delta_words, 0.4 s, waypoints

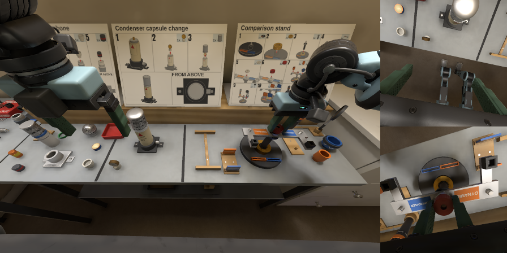R 288 316 272, 0 100 0, -100 0 4, 32. L -195 202 169, 0 100 0, 100 0 -2, 110. Base. Head 1 49. Camera 464, 0 75 66, 100 0 0

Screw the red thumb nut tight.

R down 1 away 1 cw 54 tipleft 1 close 32 L right 0 E501500
